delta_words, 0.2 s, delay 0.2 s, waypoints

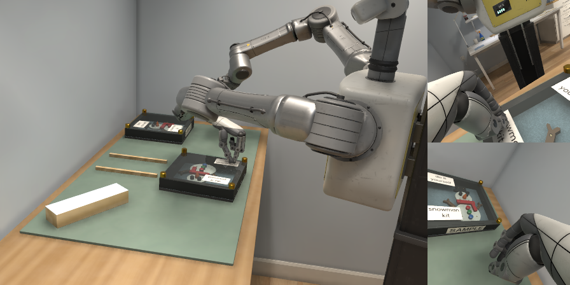R 47 516 1722, 0 100 0, -55 0 83, 5, tips 17 40 134, 25 61 135, 7 62 136, -11 43 72. L 100 568 1371, 10 96 -24, -95 16 26, 0, tips 18 -44 133, 18 -54 135, 7 -47 72, -11 -45 63. Base. Camera 635, 2 35 94, 100 -6 0

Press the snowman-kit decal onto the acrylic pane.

R up 1 tipaway 0 open 1t500500500i500500500m500500500r500500500 L right 5 down 7 near 3 tipaway 0 open 1t500501499i501500500m500499497r500498498 B500500500
